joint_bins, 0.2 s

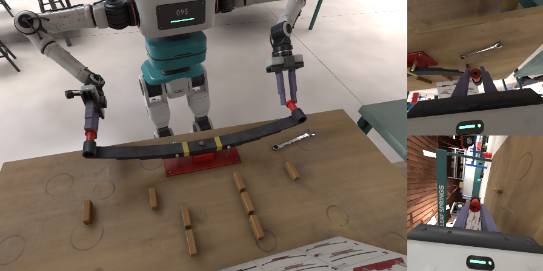R joints 87 98 -130 131 -54 -57 38, 477 -436 143, 99 -16 0, 0 0 -100, 32. L joints 117 62 -121 116 -120 48 -121, 583 266 143, 70 -11 -71, 16 99 0, 32. Torso joints 346. Base. Camera 1104 -320 743, -60 27 -75, 39 92 3

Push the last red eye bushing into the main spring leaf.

129 125 129 125 130 128 129 0 127 126 129 125 129 127 128 0 128 128 128 128
